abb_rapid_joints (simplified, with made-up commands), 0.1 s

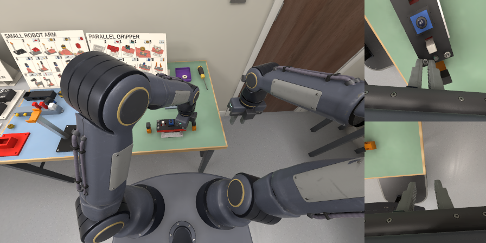R joints 14 1 18 119 -23 62 15, 337 -249 172, 0 0 -100, 0 -100 0, 32. L joints -57 47 -25 101 2 47 98, 384 -45 76, 0 0 -100, 89 -46 0, 9. Torso joints 431. Base. Head -4 58. Camera 40 -6 670, 53 -4 -85, -7 -100 0
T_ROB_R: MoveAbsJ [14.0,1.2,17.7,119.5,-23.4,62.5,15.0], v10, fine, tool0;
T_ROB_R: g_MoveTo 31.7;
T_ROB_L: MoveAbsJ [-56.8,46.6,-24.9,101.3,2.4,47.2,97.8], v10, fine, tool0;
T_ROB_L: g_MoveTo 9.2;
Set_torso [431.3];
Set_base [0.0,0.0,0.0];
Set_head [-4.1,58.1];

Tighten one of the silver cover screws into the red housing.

T_ROB_L: MoveAbsJ [-55.4,46.0,-22.9,101.4,0.4,47.3,92.0], v80, fine, tool0;
T_ROB_L: g_MoveTo 0.2;
